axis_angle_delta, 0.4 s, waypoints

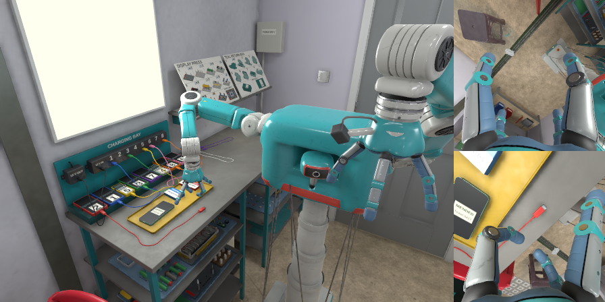R 277 -418 104, 0 0 -100, 8 100 0, 25, tips 0 -19 111, 96 0 109, 0 19 111, -96 0 108. L 536 218 489, 0 -1 -100, 0 -100 1, 126, tips 0 73 123, 73 0 123, 0 -73 123, -73 0 123. Base. Camera 989 230 741, -75 -51 -42, -56 83 -2

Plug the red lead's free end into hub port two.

right position: 0.1 0.0 0.0; rotation: -0.49 0.29 0.82 0.7; thumb: 0.0 0.0 0.0; index: 0.0 0.0 0.0; middle: 0.0 0.0 0.0; ring: 0.0 0.0 0.1
left position: 0.1 0.0 -0.1; rotation: 0.80 0.59 -0.11 0.4; middle: 0.0 0.0 0.0
base: -3.4 0.0 -0.3
